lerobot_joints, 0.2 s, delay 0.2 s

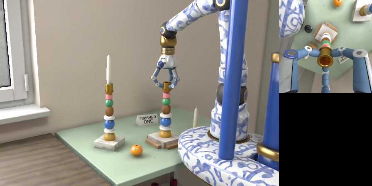R joints 69 -4 74 120 6 63 0, 380 49 261, -3 2 -100, 100 4 -3, 31, tips 0 -24 132, 21 11 132, -20 11 131. Torso joints 540. Base. Camera -719 966 613, 79 -55 -26, -57 -82 1
{"j1.pos": 69.1, "j2.pos": -4.5, "j3.pos": 74.2, "j4.pos": 120.1, "j5.pos": 6.1, "j6.pos": 62.8, "j7.pos": -0.2, "grip.pos": 22, "thumb_x.pos": 0.0, "thumb_y.pos": -24.0, "thumb_z.pos": 132.2, "index_x.pos": 20.6, "index_y.pos": 10.7, "index_z.pos": 131.5, "middle_x.pos": -19.6, "middle_y.pos": 11.3, "middle_z.pos": 131.2, "t1.pos": 539.8, "forward.pos": 0.0, "left.pos": 0.0, "turn_left.pos": 0.0}

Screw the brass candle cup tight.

{"j1.pos": 82.4, "j2.pos": -13.8, "j3.pos": 81.2, "j4.pos": 119.9, "j5.pos": 16.6, "j6.pos": 65.4, "j7.pos": 43.1, "grip.pos": 11, "thumb_x.pos": 0.0, "thumb_y.pos": -13.9, "thumb_z.pos": 126.7, "index_x.pos": 5.9, "index_y.pos": 3.3, "index_z.pos": 122.9, "middle_x.pos": -5.7, "middle_y.pos": 3.2, "middle_z.pos": 122.3, "t1.pos": 538.6, "forward.pos": -0.1, "left.pos": 0.0, "turn_left.pos": 0.0}
